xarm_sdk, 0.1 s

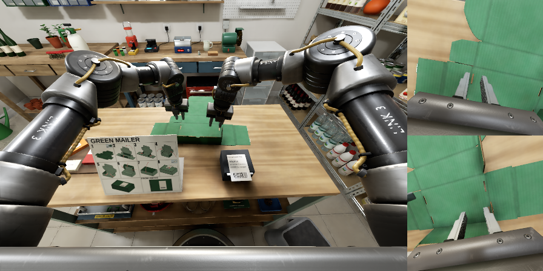R 617 -60 949, 17 12 -98, -4 -99 -13, 38. L 700 129 924, 21 -1 -98, -6 -100 0, 25. Base. Head 0 49. Camera 128 -1 1420, 66 0 -75, 0 -100 0
right.set_servo_cartesian([617.3, -59.6, 949.1, -172.5, -9.5, -3.7])
right.set_gripper_position(294)
left.set_servo_cartesian([699.8, 129.2, 924.4, -179.8, -12.1, -3.6])
left.set_gripper_position(195)
base.move(0.0, 0.0, 0.0)
head.move(0.0, 48.6)

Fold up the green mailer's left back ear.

right.set_servo_cartesian([639.5, -34.3, 926.4, -177.5, -19.8, -3.4])
left.set_servo_cartesian([727.3, 190.3, 927.9, -180.0, -16.1, -3.1])
left.set_gripper_position(1)
base.move(0.1, 0.0, 0.0)
head.move(0.0, 48.5)
